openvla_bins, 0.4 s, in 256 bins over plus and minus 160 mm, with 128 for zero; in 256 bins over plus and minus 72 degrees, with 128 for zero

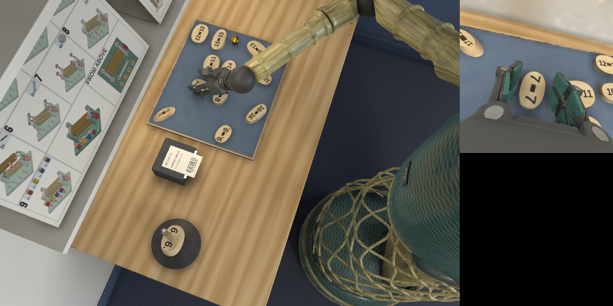R -107 -253 1493, -63 -10 77, 48 -83 29, 61. Base. Camera 1369, 0 -32 -95

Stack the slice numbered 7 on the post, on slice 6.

128 129 128 128 128 129 88 128 128 128
